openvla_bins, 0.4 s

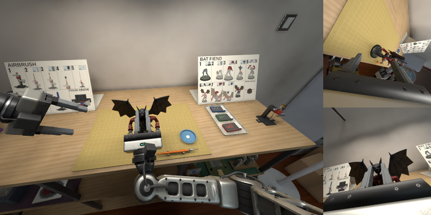R -68 24 381, -13 -88 46, 99 -8 12, 22. L -277 42 347, 59 29 75, 60 -79 -16, 85. Base. Head 0 40. Camera 454, 0 -76 -64

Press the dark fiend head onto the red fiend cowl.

128 132 131 128 128 128 2 128 128 128 128 128 128 198 128 128 128 128 128
